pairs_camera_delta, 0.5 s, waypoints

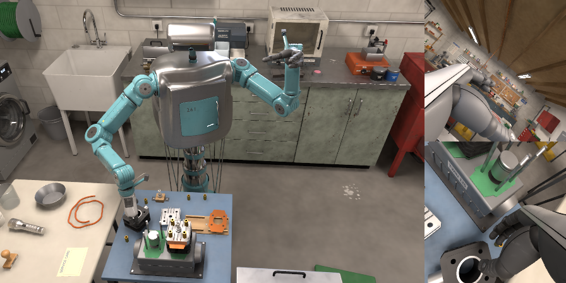R -334 315 1417, -5 48 88, 12 88 -47, 40, tips 15 20 124, 21 74 126, 4 75 125. L 220 -269 1085, -80 33 -50, -59 -27 76, 96, tips 15 12 123, 21 -106 124, 4 -106 125. Base. Camera 2015, 0 -78 -62

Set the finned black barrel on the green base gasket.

R: position x=-29 y=-2 z=+11 rotation rx=-5.8 ry=+22.4 rz=+18.5 grip=-1 thumb thumb_x=+0 thumb_y=+0 thumb_z=+0 index index_x=+0 index_y=+0 index_z=+0 middle middle_x=+0 middle_y=+0 middle_z=+0 | L: position x=+0 y=+0 z=+0 | base forward=+0 left=+0 turn_left=+0.0
